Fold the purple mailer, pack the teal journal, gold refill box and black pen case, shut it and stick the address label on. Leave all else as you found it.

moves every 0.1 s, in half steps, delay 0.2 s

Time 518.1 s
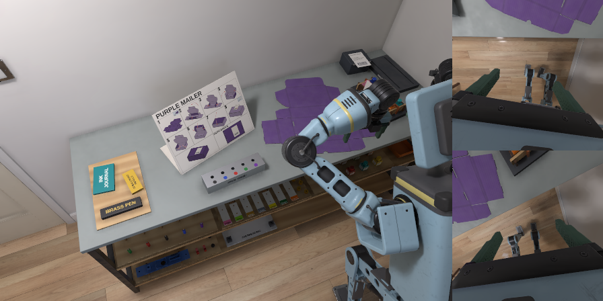C554 R687748472501600500599499515110e758705446 L609731429500600499599500514110e545704397

hold
B500502503
B499508510
B498516520
B497523530
B496528537
B496531540
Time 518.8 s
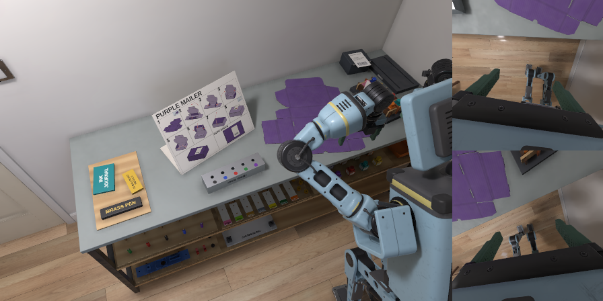C554 R677749472500600499598500519110e752705448 L602731425500600499598500518110e540704392

B496532541
B496530540
B496527535
B497521528
B498514519
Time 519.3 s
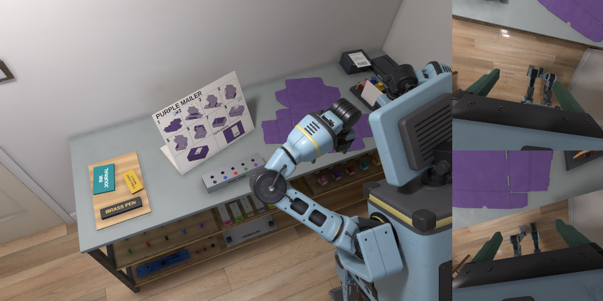C554 R642748465501600500594499533110e720705453 L574731408500600499594500533110e519704367

B499506509
hold
hold
R500498500 L502496499 B500500500
R499486498e495516510 L499486498e498508515
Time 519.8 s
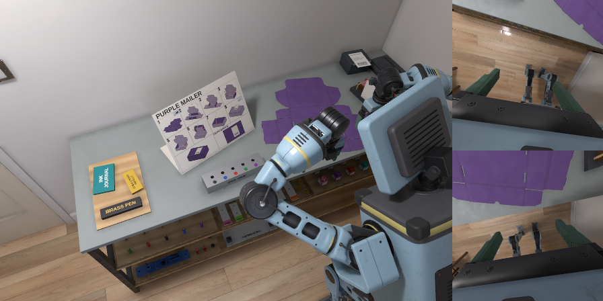C554 R631748462501600500593499538110e707705453 L566731402500600499593500537110e511704355

R499468498e492522515 L499470498e498508526
R501456502e489512512 L500458500e501496525
R500452500e485502507 L500452500e505488522
R499460498502500499500e489494504 L500460500e504482513
R500466500e492488502 L500466500502500499500e503472503
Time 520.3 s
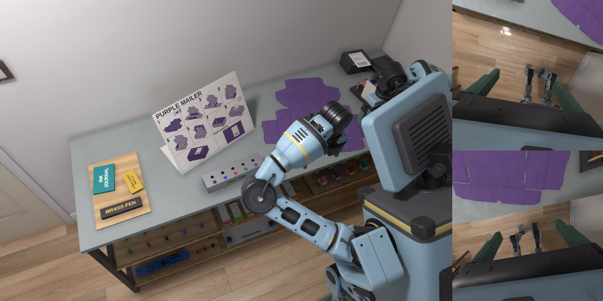C554 R631741462501600500593500538110e705707455 L566723401500600500593500537110e512704359

R500462500e494482500 L500462500e503464495
R500462500e492482500 L500462500e503462497
R500460500e492482500 L500460500e505458496
R501460502e489482499 L500460500e505456496
R500470500e492486500 L501468502498500501500e503462495
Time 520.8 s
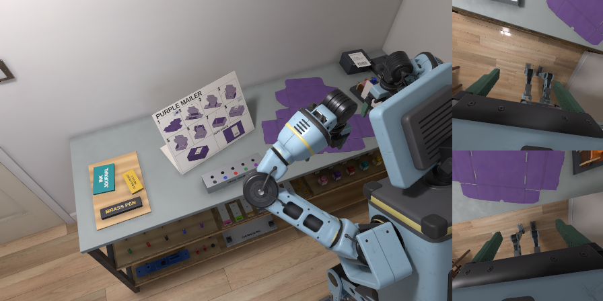C554 R631730462501600501593499538110e703704456 L566713401501600500593499537110e513696360

R498486501498500499500e492498500 L499484502e501476498
R501498502e494506502
R501502502500500500500
L500500500
hold
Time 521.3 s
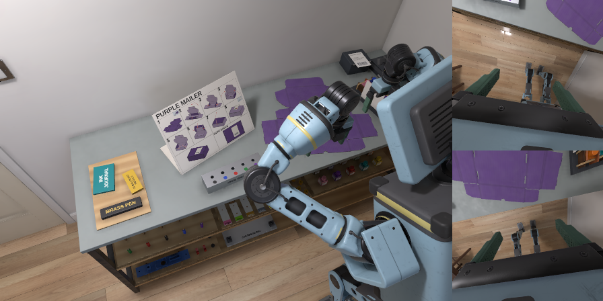C554 R631725462501600499593499538110e700702456 L566707402500600499593500537110e513688359

L500500500500500500494
R466498485488506516500e498492499 L496520526506502500500e498498494
R415494461470518539500e497488497 L486550569518504503493e496496489
R385482445457526551500e487504500 L477572595527508506500e494510495
R382468442451530553500e480528504 L474578600530510508493e496512499
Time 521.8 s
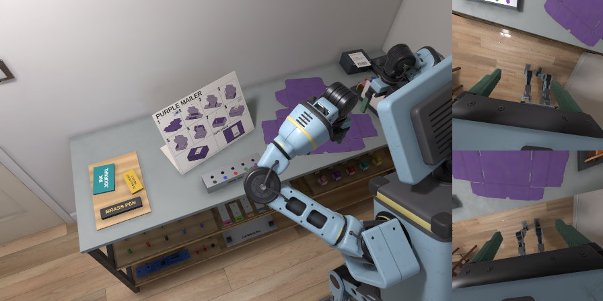C554 R626725460493600494594509534110e701701456 L565711406500600503593499536098e513688359

R390454448447530552500e478540505 L473584596531512511500e491544513
R399440456444530549500 L473586594534516515491e488560516
R407428464440532544500 L473590590535520519500e488558510
R416420471439530540500 L474592585536522522490e492552507
R426414483436530536500 L476596579539528530500e491556505
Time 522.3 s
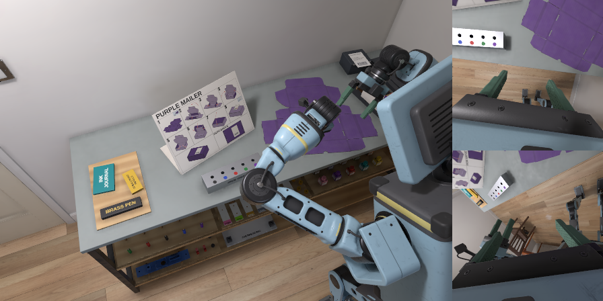C554 R597714446445574461582557492110e695707456 L558733431492595530597500525081e511696360

R436408497433528533500e489520499 L483598572543534537489e492560500
R446408508432526531500e476536497 L492596557542538541500e491560499
R456410520435524528500 L503586537539538545500e496558499
R463416530435522526500 L514574519537540547491
R471416540432522525500 L528566502536540548500
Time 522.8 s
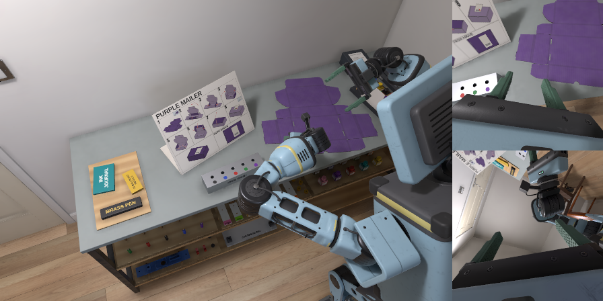C554 R579691444417525449555556438110e689715456 L554759450479574564596527501060e509711362

R476420551430520524500 L540558486534540550493
R482426564427520522500 L552550471534542555500
R488434575427520522500 L562544458532542557500e511556503
R496442583425518523500 L571536445532540557500e517552509
R503452591425516523500 L580528434533538559500e519552515
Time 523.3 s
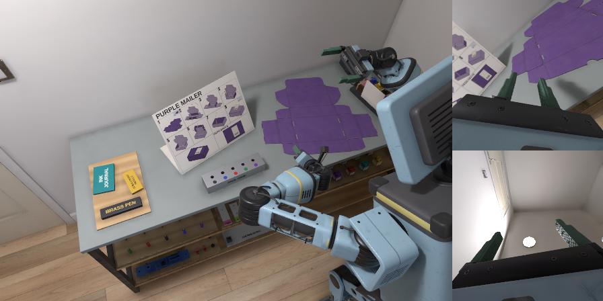C554 R572670458408478466531513406110e684723455 L564775447482539590569570483044e510727361

R505468599425514521500 L585524424531536560500e522568504
R508480602427514520500 L589518416530534558500e519584480
R513492605427514520500 L589514410530530556500e520592463
R518506605425514521500 L576522433525524547500e521584458
R520520607425514523500 L543542491514514525500e523560480
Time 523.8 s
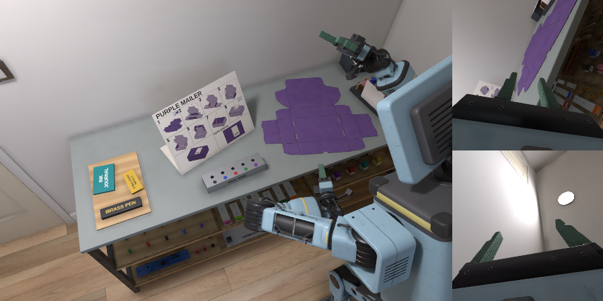C554 R573660484413451505521453414110e681727454 L586782427503508600517598492044e514744361

R523536608427514522500 L516550531e523532506
R522554604427512520500 L503532529
R522550585438512517500 L499508511500500500500
R511528543465508509500 L500500500
hold
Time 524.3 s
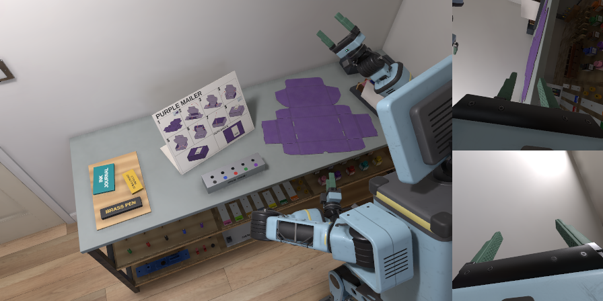C554 R579669512426454550527413459110e682727454 L594791425511500599500600500044e520758358

R500500500
hold
R504514513489502504500
R514546546462506512500
R522580571439512519500
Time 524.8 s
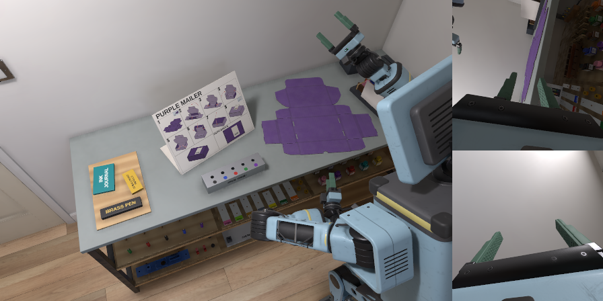C554 R580671515429458556528410468110e683726454 L594791425511500599500600500044e520758358

R527600573427516520500
R526610563427516520500
R527618552426518519500
R527630540426520517500
R526632523428520516500
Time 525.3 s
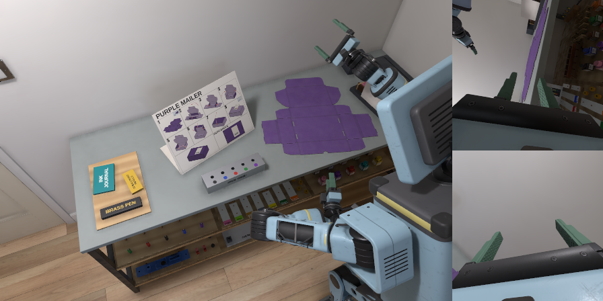C554 R586695532443488581544412518110e681730453 L594791425511500599500600500044e520758358

R526638511428522516500
R524638497429522514500
R524636482430524511500
R523634466430524509500
R523630451429524507500e486520490
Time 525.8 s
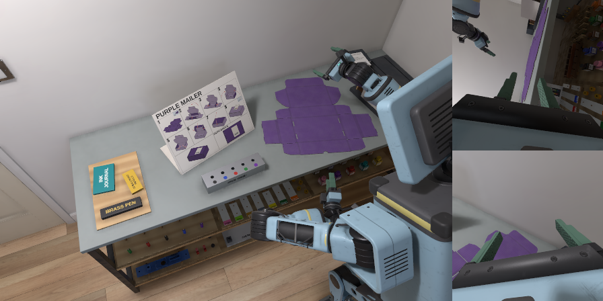C554 R593732535458538582562446557110e676738450 L594791425511500599500600500044e520758358

R524626440430526503500
R524618428430526498500
R524610415430526496500
R520588423440520495500
R512546457468510497500
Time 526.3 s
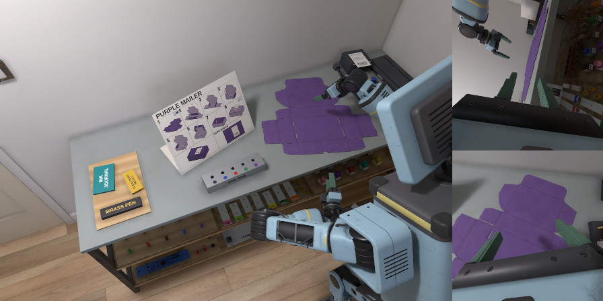C554 R600766519473582550579489561110e672744446 L594791425511500599500600500044e520758358

R504512486
hold
hold
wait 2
R498500501
R496500501
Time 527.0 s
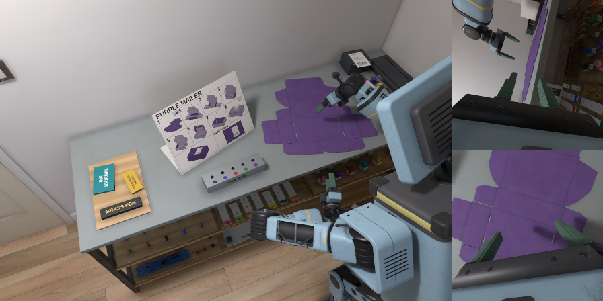C554 R602774511477591534583500556110e671747445 L594791425511500599500600500044e520758358

hold
hold
hold
R497540505 L500528521
R494582506 L501550537500498500500
R495604506 L501538529
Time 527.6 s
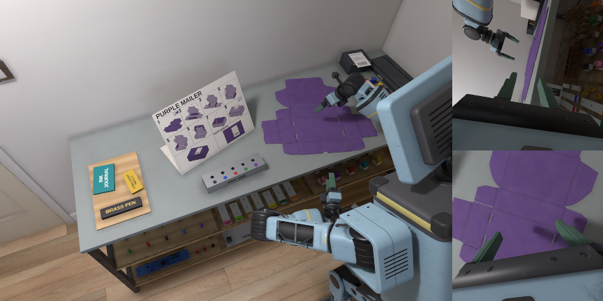C554 R602774511477591534583500556110e670747444 L594791425511500599500600500044e520758358

R497592503500498500500
R498562499 L500502500
R498528501
R501510502
hold
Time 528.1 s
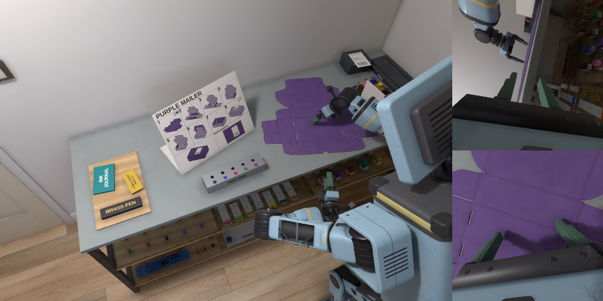C554 R601796512477591533582500557110e669753441 L594798430510500600500600500044e523761360

hold
R502504499
R502508499
R502510499
hold
R502512499
hold
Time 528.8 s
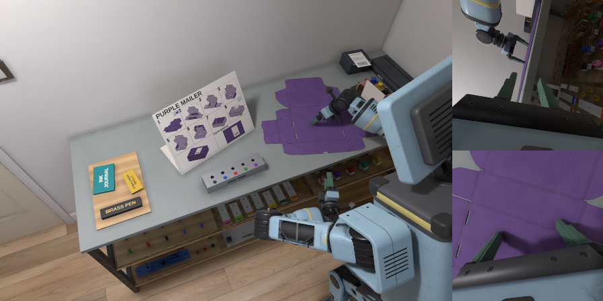C554 R601797512477591534582500557110e669754441 L595798430510500600500600500044e523761360

R504514486
R509514462
R513514440
R517514432
R515514433
R515516433
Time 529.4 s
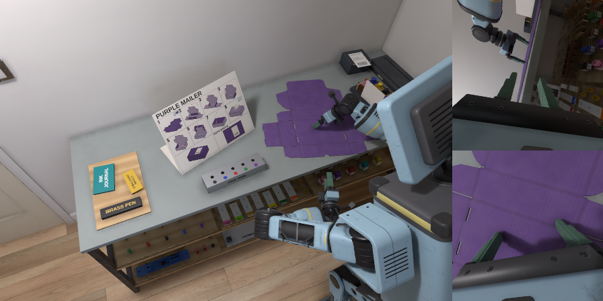C554 R602797504476591535582500557110e673760439 L595798430510500600500600500044e523761360

R515516433
R515518433
R515520433
R516520430
R516520428
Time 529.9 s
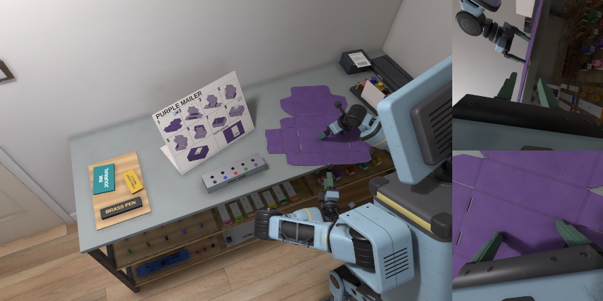C554 R606797488476590535582500557110e681771433 L595798430510500600500600500044e523761360

R514520431
R514518431
R516516430
R512516444
R505516469
